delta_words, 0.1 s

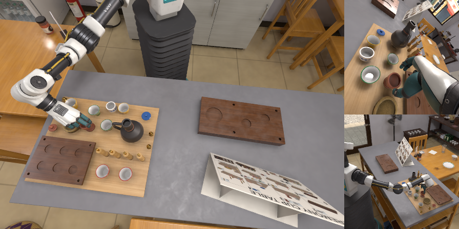R -398 685 269, 0 100 0, 90 0 -44, 65, tips 15 7 125, 23 87 125, 6 87 125, -10 40 66, -21 39 59. Base. Camera 791, 2 91 40, 100 -3 0

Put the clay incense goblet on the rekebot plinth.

R left 1 down 14 near 1 open 1t500500500i500500500m500500500r500500499l500500499 B500500500
